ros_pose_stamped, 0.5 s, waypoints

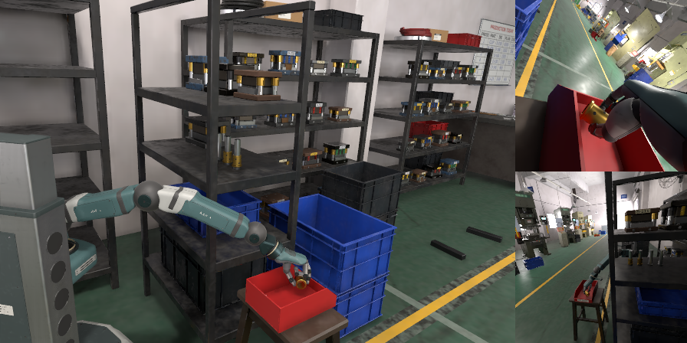R 176 -814 605, 0 -23 -97, 16 -96 23, 13, tips 15 31 124, 16 73 125, 6 45 63. Camera -918 -824 1307, 95 15 -28, 17 -98 5
pose: {position: {x: 0.1764, y: -0.8140, z: 0.6049}, orientation: {x: 0.990, y: 0.078, z: -0.008, w: 0.116}}
gripper: {position: 0.0129}
thumb: {thumb_x: 0.0154, thumb_y: 0.0308, thumb_z: 0.1238}
index: {index_x: 0.0161, index_y: 0.0728, index_z: 0.1253}
middle: {middle_x: 0.0064, middle_y: 0.0447, middle_z: 0.0627}

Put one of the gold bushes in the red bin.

pose: {position: {x: 0.1788, y: -0.8236, z: 0.5804}, orientation: {x: 0.991, y: 0.064, z: 0.008, w: 0.114}}
gripper: {position: 0.0003}
thumb: {thumb_x: 0.0178, thumb_y: 0.0546, thumb_z: 0.1150}
index: {index_x: 0.0186, index_y: 0.0476, index_z: 0.1181}
middle: {middle_x: 0.0063, middle_y: 0.0447, middle_z: 0.0626}
